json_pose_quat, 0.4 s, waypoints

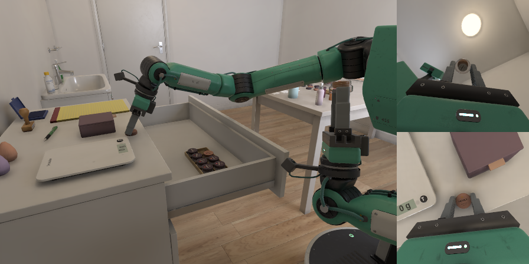R 823 -442 174, 46 -13 -88, -25 -97 1, 38. L 481 25 343, -13 -28 95, 66 69 30, 38. Camera 898 341 461, -35 -86 -38, -92 39 -3
{"right": {"position": [0.823, -0.442, 0.174], "rotation": [0.035, 0.962, -0.122, 0.242], "gripper": 0.038}, "left": {"position": [0.481, 0.025, 0.343], "rotation": [0.919, 0.158, -0.010, -0.362], "gripper": 0.038}}

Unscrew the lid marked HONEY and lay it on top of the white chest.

{"right": {"position": [0.823, -0.442, 0.172], "rotation": [0.035, 0.962, -0.121, 0.241], "gripper": 0.050}, "left": {"gripper": 0.000}}
